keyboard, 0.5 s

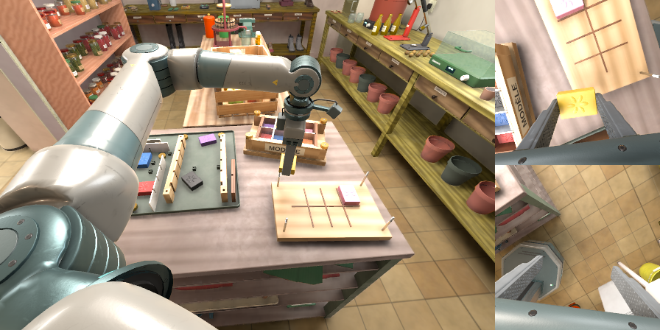R 525 395 16, 0 100 0, 83 0 -56, 128. L 119 457 470, -1 100 0, -22 0 -97, 65. Base. Head 34 45. Camera 1426, 0 71 71, 100 0 0

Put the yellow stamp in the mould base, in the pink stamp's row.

R> d1 s1 L> d71 f47 s36 q10 x4
